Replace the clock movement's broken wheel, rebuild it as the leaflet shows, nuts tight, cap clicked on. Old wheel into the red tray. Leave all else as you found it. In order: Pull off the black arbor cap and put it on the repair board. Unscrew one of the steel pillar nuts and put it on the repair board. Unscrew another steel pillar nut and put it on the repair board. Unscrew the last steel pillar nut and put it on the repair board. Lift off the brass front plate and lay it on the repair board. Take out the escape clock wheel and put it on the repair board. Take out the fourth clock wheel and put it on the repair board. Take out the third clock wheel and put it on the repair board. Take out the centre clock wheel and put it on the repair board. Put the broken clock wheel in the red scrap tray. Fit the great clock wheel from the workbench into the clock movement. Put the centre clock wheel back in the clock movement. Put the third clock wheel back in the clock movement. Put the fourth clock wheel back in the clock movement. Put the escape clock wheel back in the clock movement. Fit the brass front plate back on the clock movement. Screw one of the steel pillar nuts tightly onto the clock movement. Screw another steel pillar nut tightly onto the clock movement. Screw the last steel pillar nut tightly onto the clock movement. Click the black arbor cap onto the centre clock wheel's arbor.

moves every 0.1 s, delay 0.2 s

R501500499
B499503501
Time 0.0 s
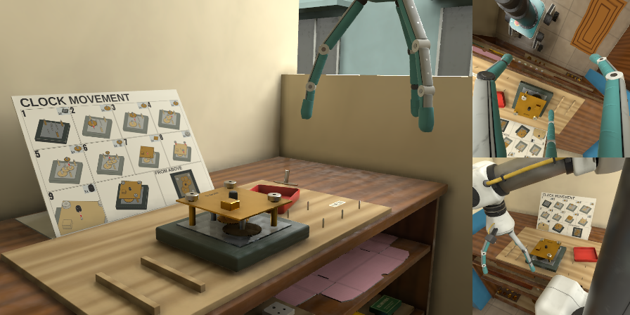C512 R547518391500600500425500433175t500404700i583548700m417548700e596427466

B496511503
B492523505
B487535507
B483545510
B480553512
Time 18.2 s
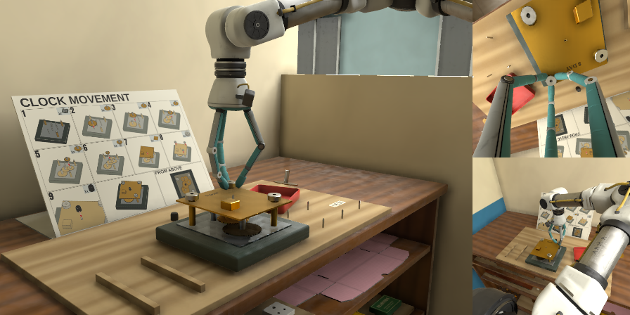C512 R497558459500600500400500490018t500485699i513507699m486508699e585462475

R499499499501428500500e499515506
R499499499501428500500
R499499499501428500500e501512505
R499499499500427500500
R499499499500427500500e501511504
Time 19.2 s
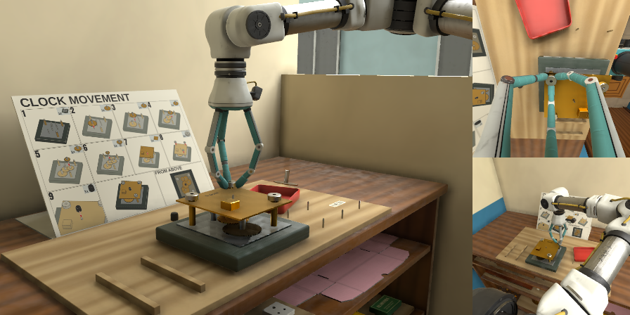C512 R497558459500600500553500415018t500485699i513508699m486508699e586473480

R500499497501431500500
R500499497500450500500
R500499497500472500500t500515495m521488491
hold
hold
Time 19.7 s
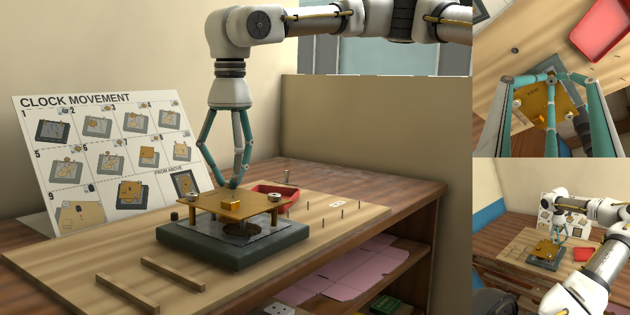C512 R497558459500600500599500488018t500485699i513508699m486508699e586477480

hold
hold
R500499498500501500500t500508498i489494496m511493496
R500499498500503500500t500501500i500500501m500500501
R500499498500505500500t500499500i501500500m499500500
R500499498500508500500t500498500i501501500m499501500
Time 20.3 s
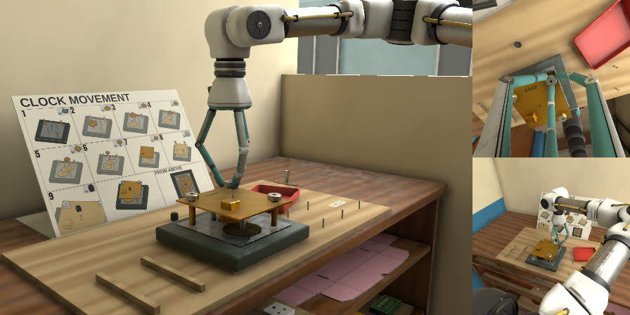C512 R497558459500600500600500493020t500484699i513508700m486509699e586477480

R501499498500518500500t500498499i501501499m498501499e501498500
R501499498500530500500t500497499i501501499m498501499
R501499498500547500500t500498500i502501499m498501500e500492498
R500500499500560500500
R500499499500569500500t500499501i503501501m499500501e500489497
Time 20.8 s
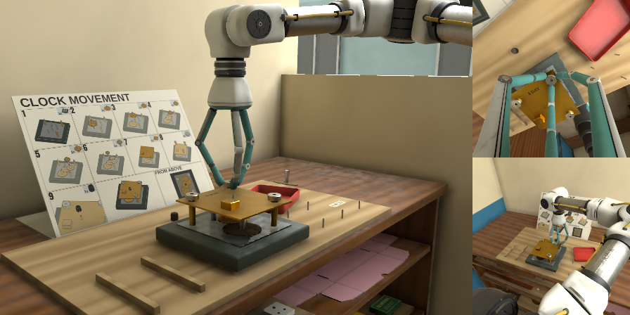C512 R497558459500600500593500464026t500481698i516510699m483510699e586475480

R500499499500572500500t500499500i502501500m499500500
R500499499500573500500t500498500e500490497
R500499498500573500500
R500499499500573500500e499488496
R500499498500573500500
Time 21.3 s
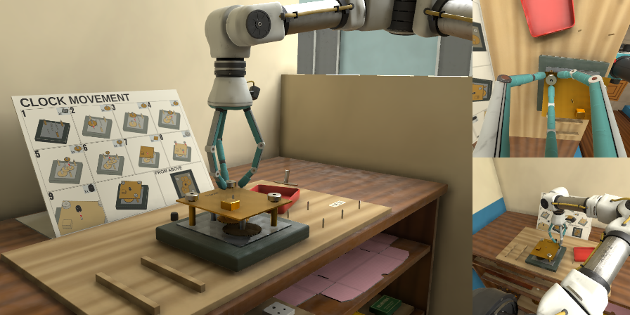C512 R497558459500600500521500402030t500478699i519511699m482511699e586471479

R500499499500574500500e497488495
R500500498500574500500
R500499499500574500500e499486494
R501499499500573500500
R500498499500573500500m499500500e497486493
